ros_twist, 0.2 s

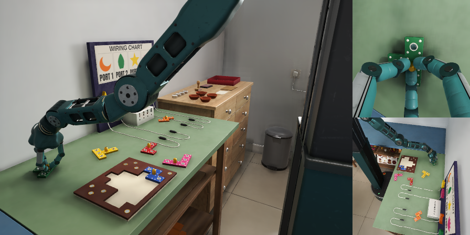R 687 25 25, 26 -3 -97, -96 9 -26, 7, tips 0 -11 151, 11 6 152, -10 6 152. Base. Camera -6 510 444, 37 -87 -33, -92 -39 0

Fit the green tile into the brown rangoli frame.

twist: {linear: {x: -0.001, y: -0.001, z: 0.007}, angular: {x: 0.00, y: 0.00, z: 0.00}}
gripper: {position: 0.031}
thumb: {thumb_x: 0.000, thumb_y: 0.012, thumb_z: -0.009}
index: {index_x: -0.011, index_y: -0.003, index_z: -0.016}
middle: {middle_x: 0.015, middle_y: -0.003, middle_z: -0.016}
cmd_vel: {linear: {x: 0.000, y: 0.000}, angular: {z: 0.00}}
